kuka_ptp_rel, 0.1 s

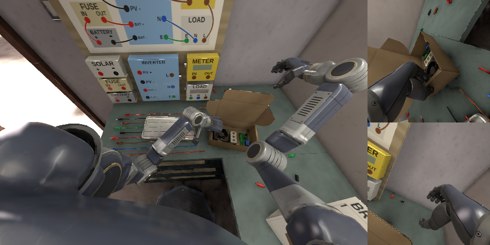R joints -5 57 22 80 15 -83 -27, 677 -192 331, 36 21 -91, 87 26 41, 59, tips 15 10 125, 21 84 125, 4 84 126, -12 85 121, -27 87 109. L joints 5 18 -30 92 27 -68 -62, 499 -1 61, 41 7 -91, -18 98 0, 4, tips 15 -36 124, 20 -54 124, 4 -56 125, -12 -56 122, -27 -53 109. Torso joints 615. Base. Head 20 55. Camera 98 25 665, 53 20 -82, 35 -94 0

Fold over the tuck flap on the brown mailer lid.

R: PTP_REL {A1 -3.28, A2 -1.79, A3 -1.93, A4 3.14, A5 -4.52, A6 1.91, A7 4.20}
R: GRIP(65.5)
L: GRIP(0.0)
L: SET_thumb({thumb_x 1.2, thumb_y -0.3, thumb_z -0.2})
L: SET_index({index_x 0.2, index_y -1.2, index_z 0.9})
